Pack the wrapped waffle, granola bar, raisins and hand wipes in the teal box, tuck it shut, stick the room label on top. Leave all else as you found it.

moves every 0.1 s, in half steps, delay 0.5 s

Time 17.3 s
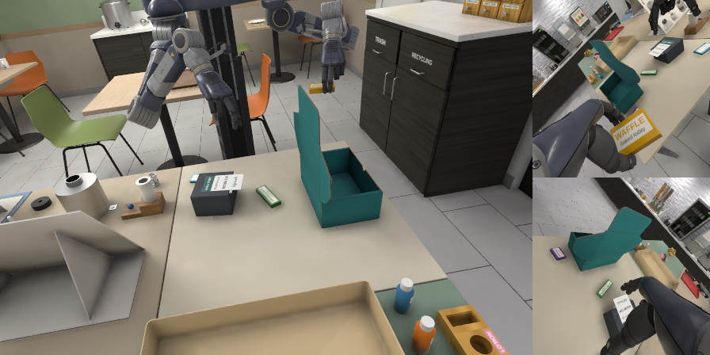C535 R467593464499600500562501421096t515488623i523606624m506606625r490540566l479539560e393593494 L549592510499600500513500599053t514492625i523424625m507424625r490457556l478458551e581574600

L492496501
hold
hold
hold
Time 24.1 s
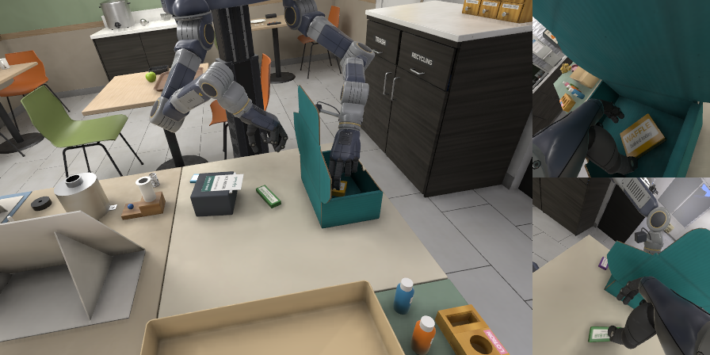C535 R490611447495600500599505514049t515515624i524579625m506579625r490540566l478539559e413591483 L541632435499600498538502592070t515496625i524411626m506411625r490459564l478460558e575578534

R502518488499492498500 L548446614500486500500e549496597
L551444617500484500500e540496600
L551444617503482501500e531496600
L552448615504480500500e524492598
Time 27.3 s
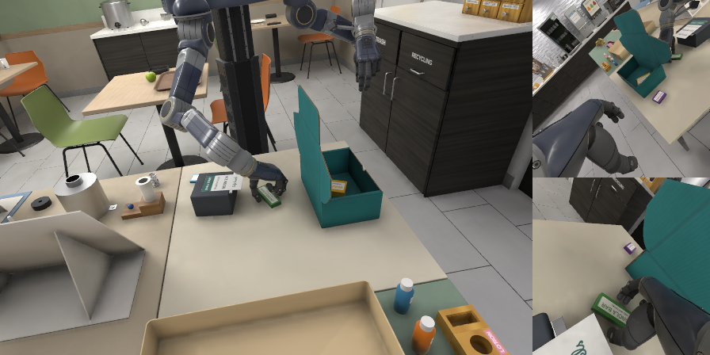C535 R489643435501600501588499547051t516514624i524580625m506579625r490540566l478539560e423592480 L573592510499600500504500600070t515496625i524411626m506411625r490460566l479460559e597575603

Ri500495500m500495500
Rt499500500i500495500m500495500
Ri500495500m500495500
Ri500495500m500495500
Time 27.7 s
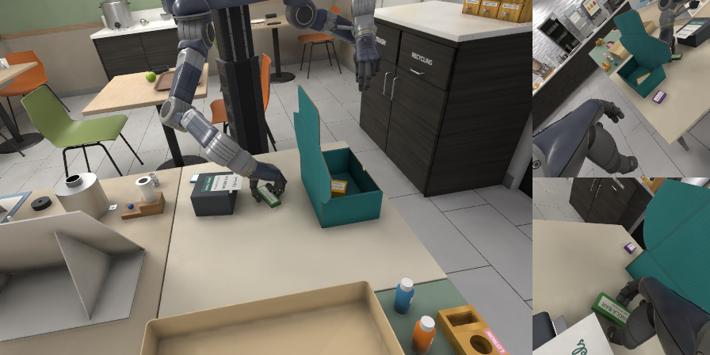C535 R488643435501600501588499547045t516515624i524575625m506574625r490540566l478539560e423592480 L573592510499600500504500600070t515496625i524411626m506411625r490460566l479460559e597575603

Ri500495500m500495500
Ri500495500m500495500
Ri500495500m500495500
Ri500494500m500494500
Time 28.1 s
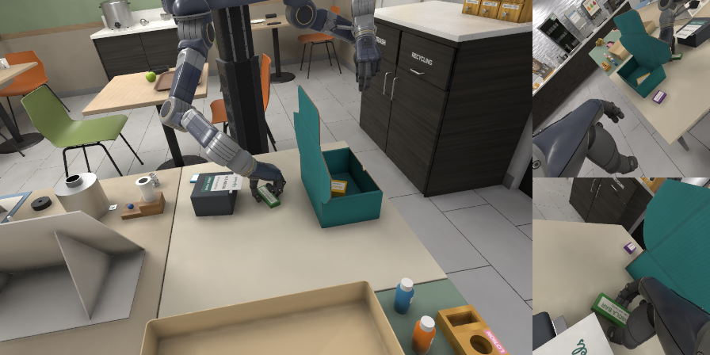C535 R489643435501600501588499547039t516515624i524568625m506568625r490540566l478539560e423592480 L573592510499600500504500600070t515496625i524411626m506411625r490460566l479460559e597575603

Ri500494500m500494500
Rt499504500i500499499m500499499
Rt500510500i499498499m500499499r500500499l501500499
Rt500515498i499497498m499497498r500500497l501500497
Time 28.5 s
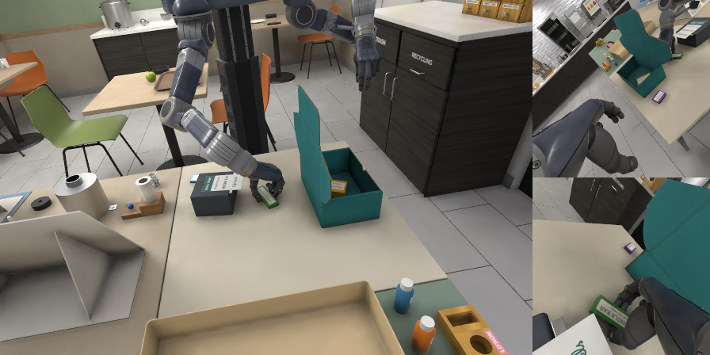C535 R489643435501600501588499547033t516514624i524562626m506562626r490540566l478539560e423592480 L573592510499600500504500600070t515496625i524411626m506411625r490460566l479460559e597575603

R497504503t501516498i499494498m499494497
R499502503r500500497l501500497
R500488504t501515498i499493498m500493497r500500497l501500498
R500472506r500500497l501500498
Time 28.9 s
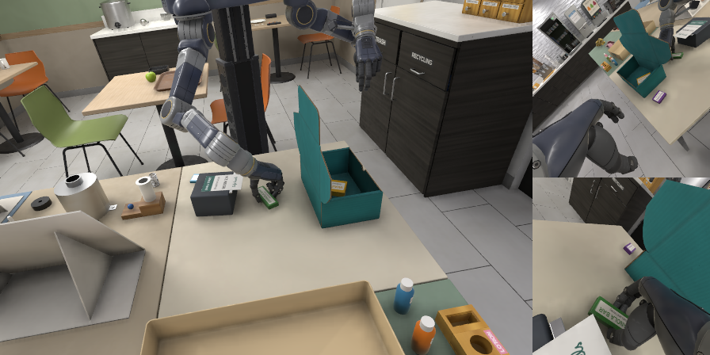C535 R489643435502600501588498547031t515513624i524559626m507559626r490540566l478539560e423592480 L573592510499600500504500600070t515496625i524411626m506411625r490460566l479460559e597575603

R498452510499502498500r500500497l500500498
R494436516498502501500
R488422524496506502500r500501497l500500498
R483414533497514503500e463496509
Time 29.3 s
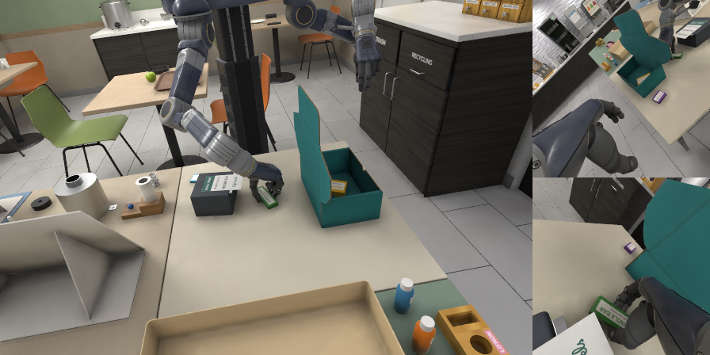C535 R489643435501600501588499547029t515515624i524560625m506559625r490540563l479539556e423592480 L573592510499600500504500600070t515496625i524411626m506411625r490460566l479460559e597575603

R477410542497524503500e457500516
R468410548497530503500r499501498l500501499e456506525
R465418551498540501500e459510532
R466426549500548500500
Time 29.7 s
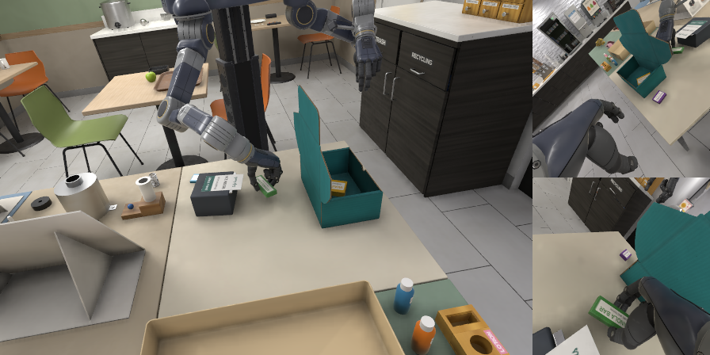C535 R488632437501600500589499546029t515515624i524559625m507559625r491540560l479539554e420591481 L573592510499600500504500600070t515496625i524411626m506411625r490460566l479460559e597575603

R469436545502554499500
R473444539502558499500r500502499l500501499
R481454532503560497500
R487460525503556497500
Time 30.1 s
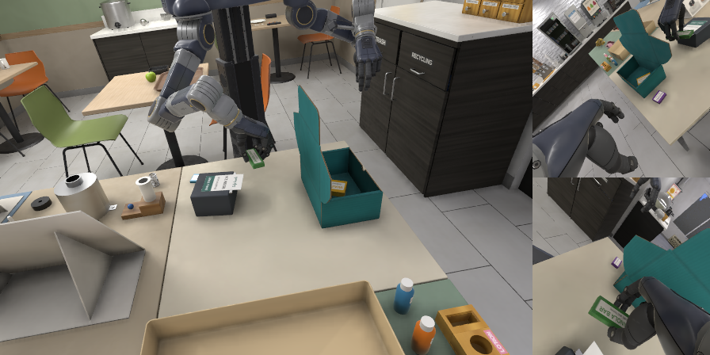C535 R482612446498600497596503528029t515515624i524559625m507559625r490541557l479540552e411592485 L573592510499600500504500600070t515496625i524411626m506411625r490460566l479460559e597575603

R492468518504548498500
R496476512504540498500
R499482509501530497500
R501486508502522499500e497494493
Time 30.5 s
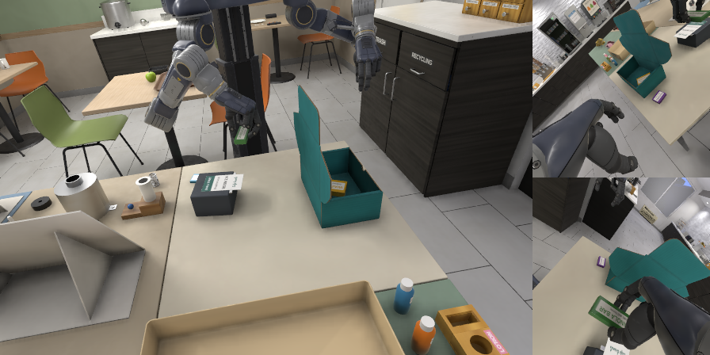C535 R476599455498600497599501486029t515515624i524559625m507559625r490542556l478541551e404595493 L573592510499600500504500600070t515496625i524411626m506411625r490460566l479460559e597575603

R500492506502512499500
R499498503500504500500
hold
hold
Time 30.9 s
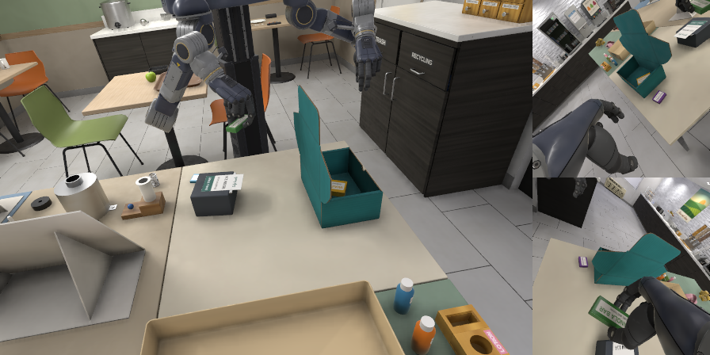C535 R475593459500600500588500453029t515515624i524559625m507559625r490543556l478541551e404596494 L573592510499600500504500600070t515496625i524411626m506411625r490460566l479460559e597575603

hold
B500506497
B499516492
B499528486
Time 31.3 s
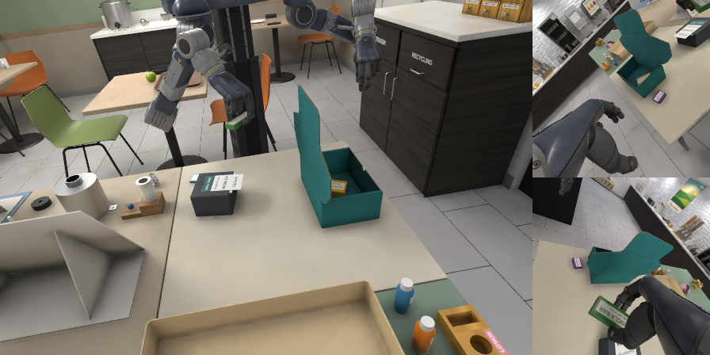C535 R475591459500600500584500446029t515515624i524559625m507559625r490543556l478541551e404596494 L573592510499600500504500600070t515496625i524411626m506411625r490460566l479460559e597575603

Rt502515498m499494498l500501500 B499539481
B498548477
B498555474
B498560471
B499563469
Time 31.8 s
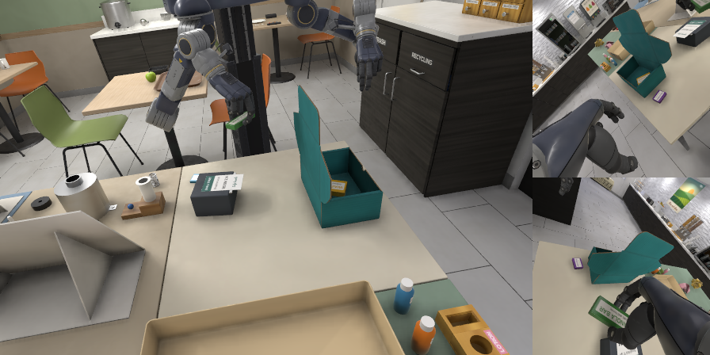C535 R475592460501600501584500445029t515515624i524559625m507559625r490543556l478541551e405596496 L573592510500600500505500600070t515496625i524411626m506411625r490460566l479460559e600575603

B499563469
B498562470
B498558471
B499552474
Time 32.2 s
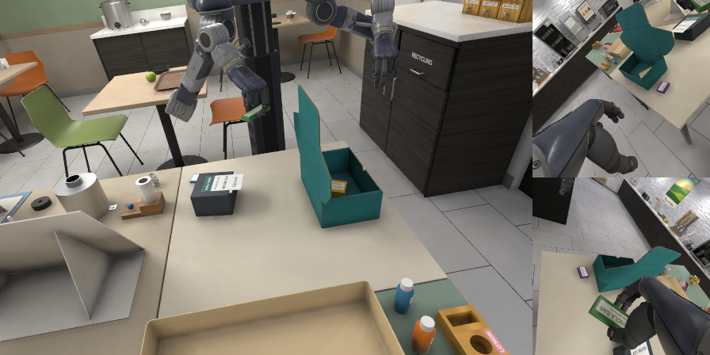C535 R488591473500600500579500439029t516515624i524560626m506559626r490543556l478542551e417596510 L589592514499600500513500599070t515496625i524411626m506411625r490460566l479460559e619575604

B499544478
B499535483
B499525488
B499513493
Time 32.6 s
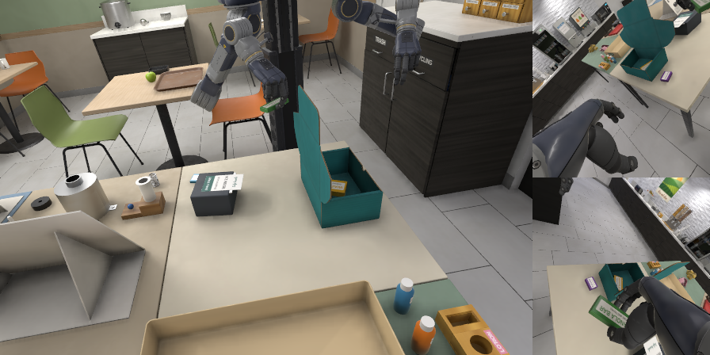C535 R502591485500600500573500432029t516515624i524560626m506559626r490543556l478542551e436596529 L608592517499600500522500597070t515496625i524411626m506411625r490460566l479460559e645575603

B500508498
B502515500
B504530499
B505543498
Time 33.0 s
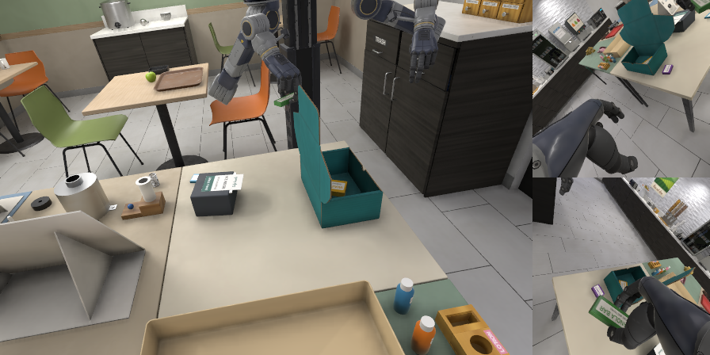C535 R513591492500600500569500428029t516515624i524560626m506559626r490543556l478542551e450596542 L620592517499600500528500596070t515496625i524411626m506411625r490460566l479460559e664575601

B506550498
B506550498
B505542498
Rt500515498 B503527498
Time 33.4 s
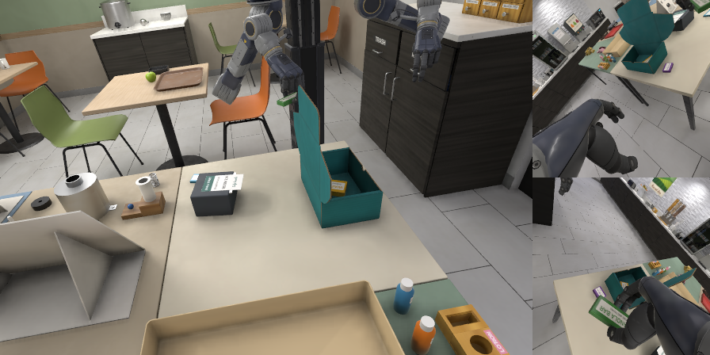C535 R515592493501600500568499427029t516515624i524560626m506559626r490543556l478542551e455596544 L623591517500600500529500596070t515496625i524411626m506411625r490460566l479460559e670575601

R485500500 B502511499
hold
hold
hold
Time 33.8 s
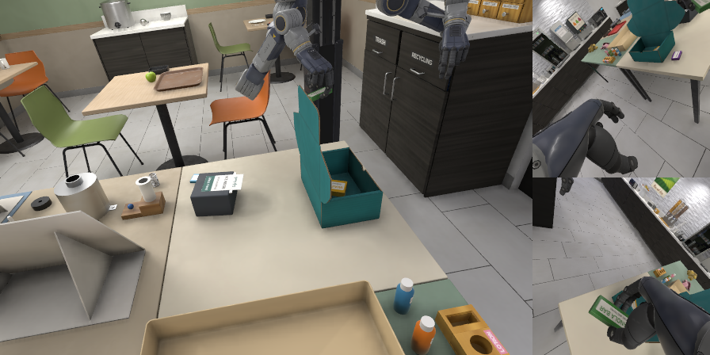C535 R539591496500600500568500427029t516515624i524560626m506559626r490543556l478542551e475596546 L647592520499600500530500596070t515496625i524411626m506411625r490460566l479460559e690575603

hold
hold
hold
hold
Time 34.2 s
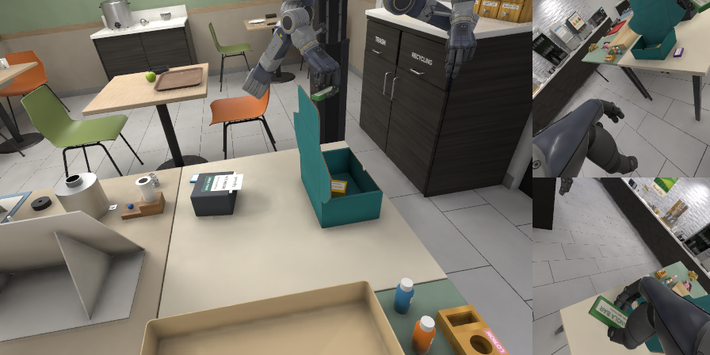C535 R542591496501600500567500426029t515515624i524560626m506559626r490543556l478542551e482596548 L649592520500600500530500595070t515496625i524411626m506411625r490460566l479460559e697575602

hold
R503506486501508502500
R508512468500516506500
R511518454500524506500
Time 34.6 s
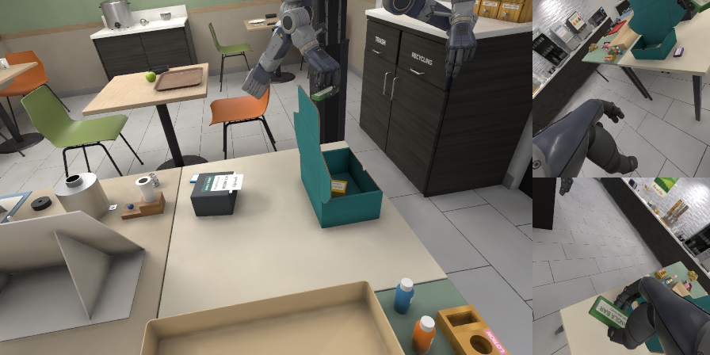C535 R542591496500600500568500426029t515515624i524560626m506559626r490543556l478542551e482596547 L650592520499600500530500595070t515496625i524411626m506411625r490460566l479460559e697575602

R508520447500532506500
R507524439499540507500
R506526430499546507500
R503528429498550505500
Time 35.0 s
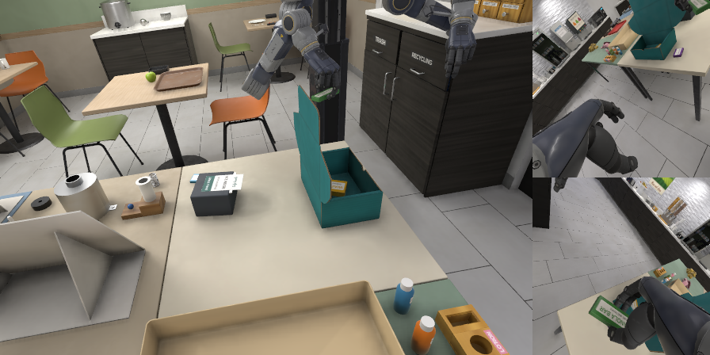C535 R543592494499600501565501424029t515515624i524560626m506559626r490543556l478542551e482595547 L649592520499600500530500595070t515496625i524411626m506411625r490460566l479460559e697575602

R499526429495552504500e526486463
R495526431493554505500e527486465
R493524431493556503500e534490466
R490526430493556499500e537490469
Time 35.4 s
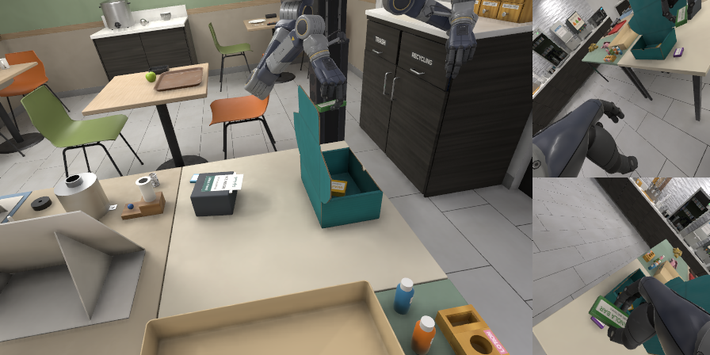C535 R544598481494600502542505410029t515515624i524560626m506559626r490543556l478542551e486593540 L650592520499600500530500595070t515496625i524411626m506411625r490460566l479460559e697575602

R486528426492554497500
R484528424494552496500
R482526425494550496500
R482524432494544496500
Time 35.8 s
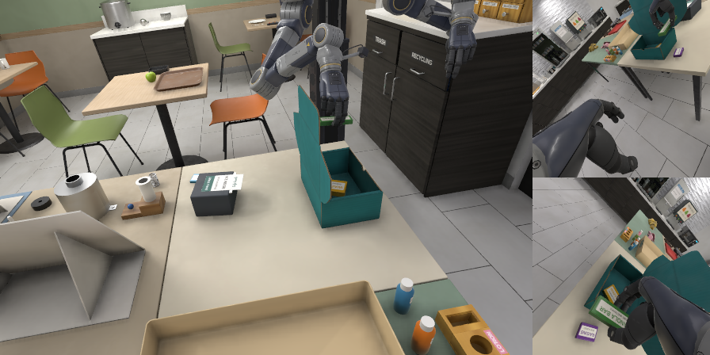C535 R544604465492600503504503400029t515515624i524560626m506559626r490543556l478542551e492591532 L650592520499600500530500595070t515496625i524411626m506411625r490460566l479460559e697575602

R484522442493536494500
R487518453493528494500
R490512465496520495500
R492504482497512499500
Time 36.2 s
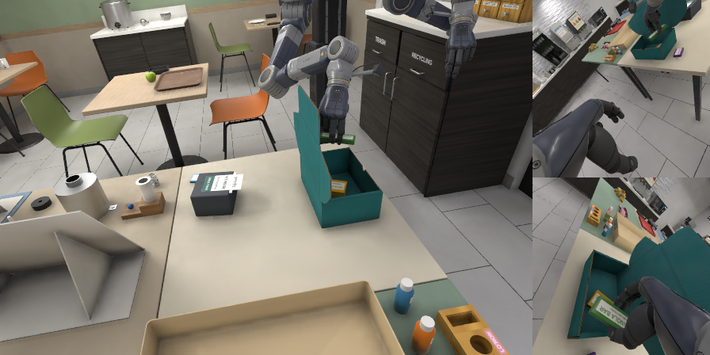C535 R541610448495600502464500407029t515515624i524560626m506559626r490543556l478542551e500588525 L650592520499600500530500595070t515496625i524411626m506411625r490460566l479460559e697575603

hold
hold
hold
R499512503
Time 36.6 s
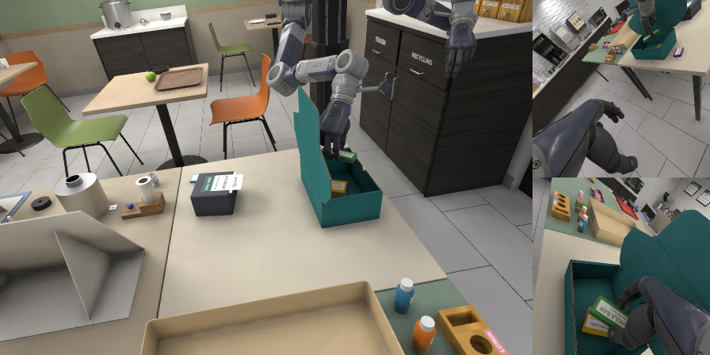C535 R539615436499600499442499418029t515515624i524560626m506559626r490543556l478542551e508585520 L650592520499600500530500595070t515496625i524411626m506411625r490460566l479460559e697575603

R497526503e497506503
R497542503e497512508
R496556502499500498500e503518512
R498564501e505520513
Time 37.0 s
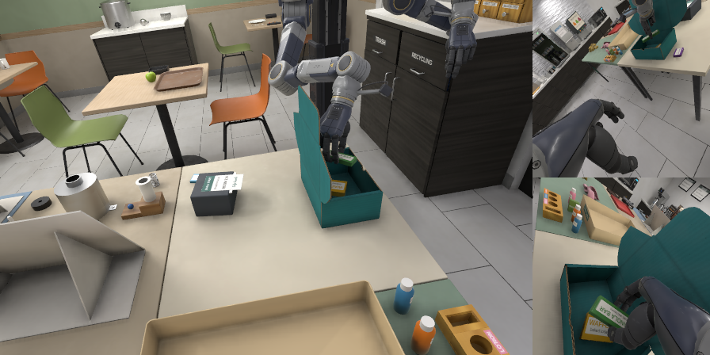C535 R538615434499600498439498421029t515515624i524560626m506559626r490543556l478542551e509584518 L650592520499600500530500595070t515496625i524411626m506411625r490460566l479460559e697575603

R499562503
R499550503
R499538503
R499524503
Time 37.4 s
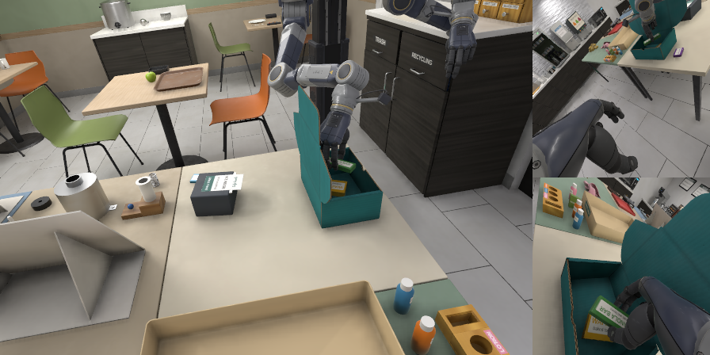C535 R538622434499600498439498420029t515515624i524560626m506559626r490543556l478542551e509585519 L650592520499600500530500595070t515496625i524411626m506411625r490460566l479460559e697575603

R499516503
hold
hold
hold
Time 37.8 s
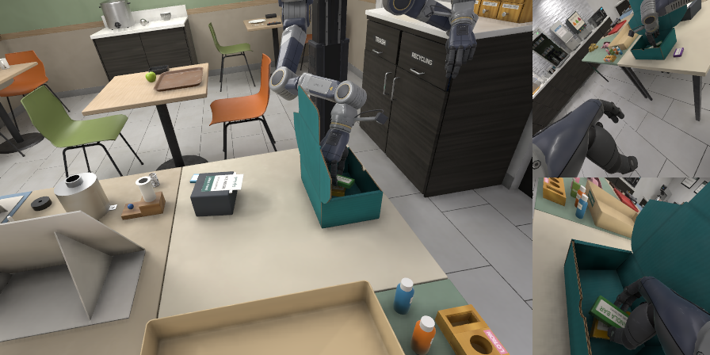C535 R538635434499600498439498420029t515515624i524560626m506559626r490543556l478542551e510590522 L650592520499600500530500595070t515496625i524411626m506411625r490460566l479460559e697575603

Rt501508499i499496499m500497499
Rt500501500i500499500m500499500
Rt500498500i500501500m500501500
Rt500497500i500503500m500503500
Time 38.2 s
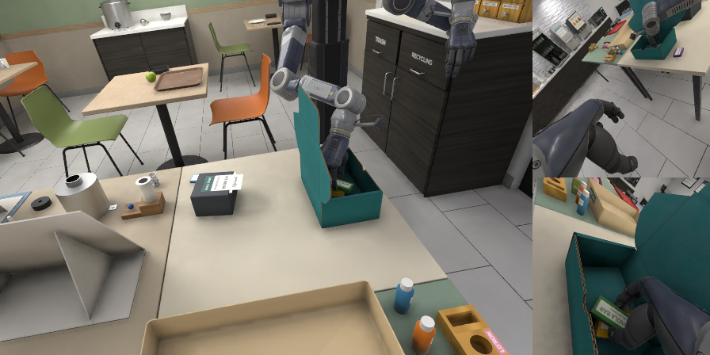C535 R538638434499600498439498420029t515515624i524560626m506559626r490543556l478542551e511591523 L650592520499600500530500595070t515496625i524411626m506411625r490460566l479460559e697575603

Rt500497500i500504500m500504500
Rt500494500i500512500m500512500r500499502l500499501
Rt500496500i500515500m500515500r500497503l501498504
Rt500501500r500499505l500499503
Rt500505500m500506499r500499503l501498505
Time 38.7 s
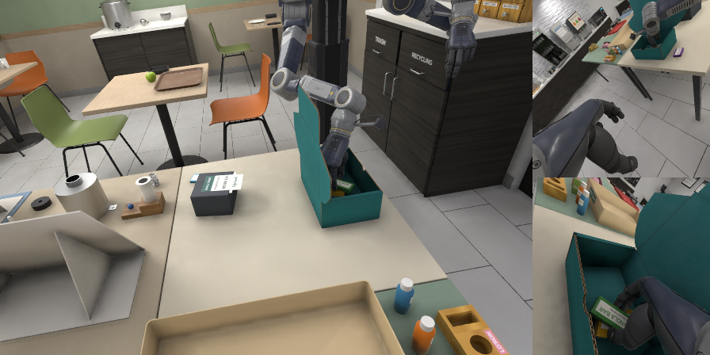C535 R538638434499600498439498420033t515513624i524561626m506561626r490543556l478542551e511591523 L650592520499600500530500595070t515496625i524411626m506411625r490460566l479460559e697575603

Rt500507500r500501505l500500503
R499490503r500499505l500500503
R499474503r500499505l500500502
R498454501t500502500
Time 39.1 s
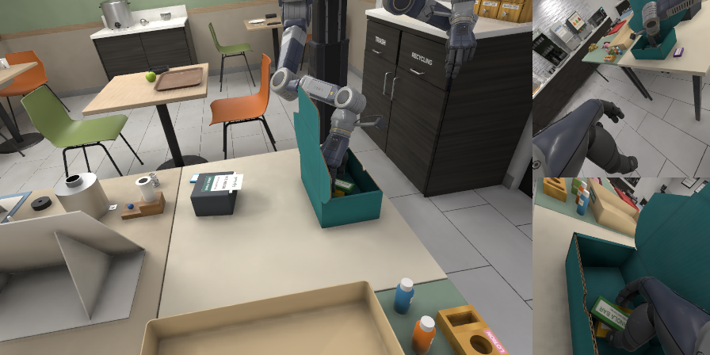C535 R538638434499600498439498420051t515508624i524574626m506574626r490541558l478541553e511591523 L650592520499600500530500595070t515496625i524411626m506411625r490460566l479460559e697575603

R500440500l501500501
R502422499l501500501
R506406498501498502500e497458473
R509392496502496504500e501448465
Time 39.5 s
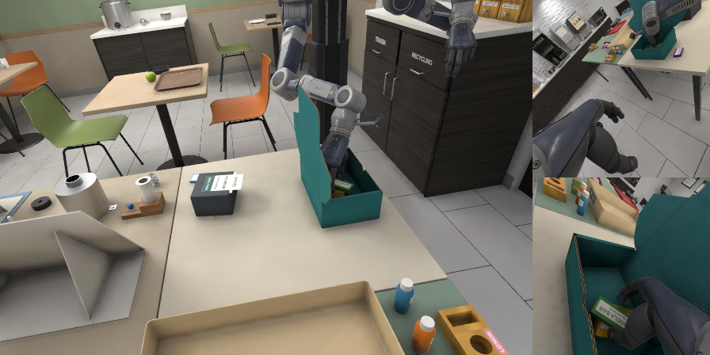C535 R538636434499600498439498420048t515515624i524578626m506577625r490541564l478540557e510591523 L650592520499600500530500595070t515496625i524411626m506411625r490460566l479460559e697575603

R510380494500496504500l500499501e508442462
R514374492500496504500e515436463
R518370490499494507500e521426463
R518372490499494507500e525422466
